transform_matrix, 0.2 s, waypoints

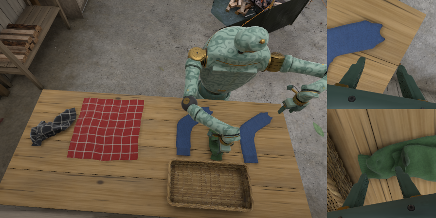R 645 -88 860, 1 0 -100, -100 3 -1, 52. L 414 310 922, 1 0 -100, -16 99 0, 60. Base. Camera 982 -398 1900, -48 -2 -88, -7 100 1
right matrix: -0.031 -0.999 0.005 0.645 -0.999 0.031 -0.004 -0.088 0.004 -0.005 -1.000 0.860; gripper: 0.052
left matrix: -0.987 -0.163 0.005 0.414 -0.163 0.987 0.001 0.310 -0.005 0.000 -1.000 0.922; gripper: 0.060
base: 0.000 0.000 0.000

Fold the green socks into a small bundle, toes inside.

right matrix: -0.032 -0.999 0.005 0.649 -0.999 0.032 -0.005 -0.089 0.004 -0.005 -1.000 0.853; gripper: 0.049
